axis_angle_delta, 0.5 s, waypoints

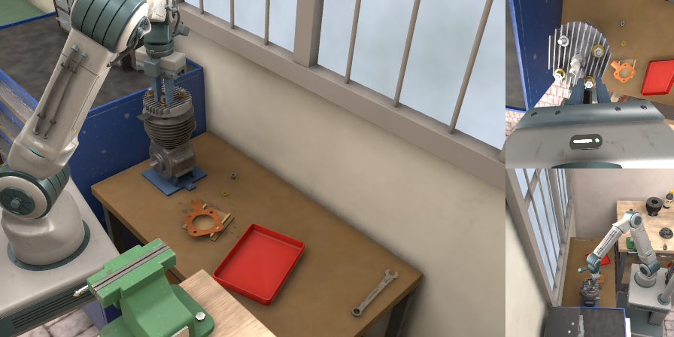R 424 171 278, -1 1 -100, 48 -88 -1, 22. Base. Camera -39 -881 943, 45 65 -61, 83 -56 2

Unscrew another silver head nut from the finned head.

position: 0.0 0.0 0.0; rotation: -0.01 0.00 -1.00 64.1
base: 0.0 0.0 0.0
